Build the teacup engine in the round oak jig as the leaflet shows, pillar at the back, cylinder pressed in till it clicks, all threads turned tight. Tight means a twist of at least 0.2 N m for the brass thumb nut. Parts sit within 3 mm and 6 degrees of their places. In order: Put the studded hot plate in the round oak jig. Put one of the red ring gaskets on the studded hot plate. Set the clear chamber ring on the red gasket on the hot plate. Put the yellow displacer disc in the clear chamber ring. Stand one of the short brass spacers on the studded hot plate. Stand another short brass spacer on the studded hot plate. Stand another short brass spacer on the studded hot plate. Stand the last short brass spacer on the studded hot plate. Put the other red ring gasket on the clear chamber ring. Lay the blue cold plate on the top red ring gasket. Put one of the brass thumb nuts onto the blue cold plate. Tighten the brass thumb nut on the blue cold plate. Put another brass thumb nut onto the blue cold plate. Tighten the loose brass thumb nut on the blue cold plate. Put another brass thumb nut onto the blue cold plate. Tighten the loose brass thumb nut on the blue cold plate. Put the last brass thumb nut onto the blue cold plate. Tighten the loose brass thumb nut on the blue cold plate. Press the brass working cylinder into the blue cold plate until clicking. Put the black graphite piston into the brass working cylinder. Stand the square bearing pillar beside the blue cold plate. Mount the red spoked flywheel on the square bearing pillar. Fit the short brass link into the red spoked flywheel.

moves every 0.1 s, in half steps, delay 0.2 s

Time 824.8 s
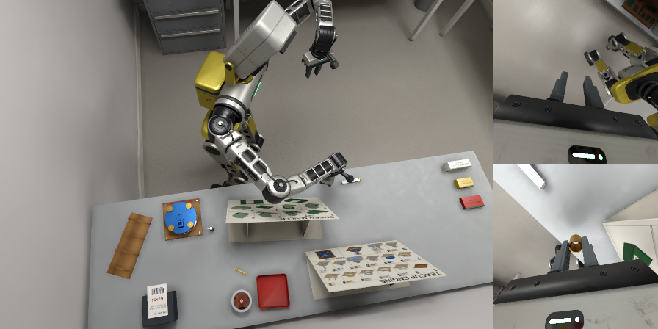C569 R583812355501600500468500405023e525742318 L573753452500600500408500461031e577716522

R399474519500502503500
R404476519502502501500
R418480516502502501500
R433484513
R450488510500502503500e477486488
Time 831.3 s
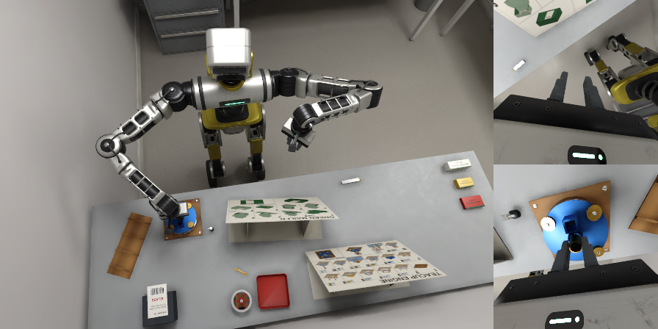C569 R431814312500600501401500483023e380740359 L548753368500600500419500559031e610716401

R500508500
R500508500
R500510500
R500510500
R500508500
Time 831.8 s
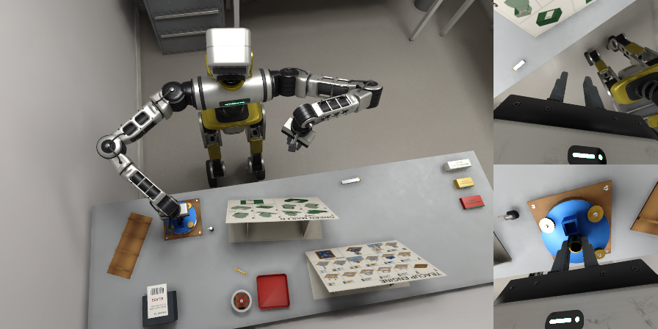C569 R431816312500600501402500483023e381741359 L548753368500600500419500559031e610716401

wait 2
R500506500
R500510500
R500514500
R500516500
R500520500
R500522500
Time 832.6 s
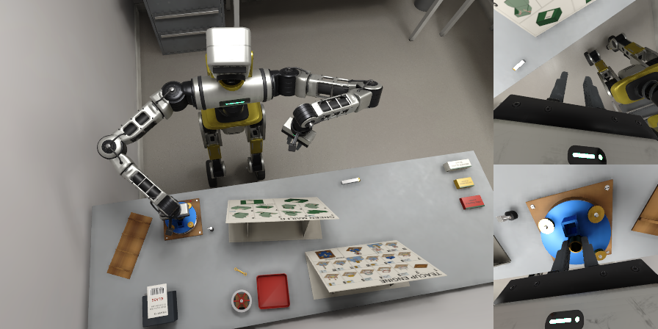C569 R431817312500600501401500483023e381741359 L548753369500600500419500559031e610716401

R500524500
R500528500
hold
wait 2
R500522500
R500516500
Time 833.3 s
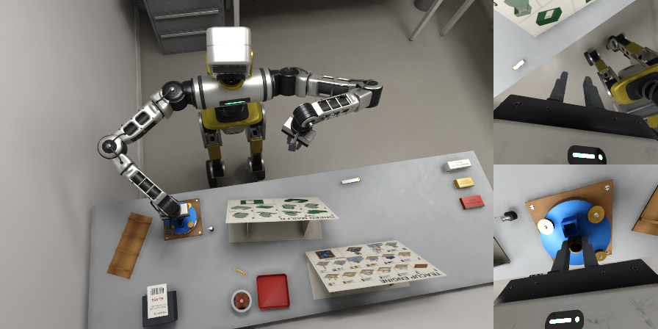C569 R430817312500600500401500483023e381742359 L548753369500600500419500559031e610716401

R500512500
R500508500
R500502500
R500498500
hold
hold
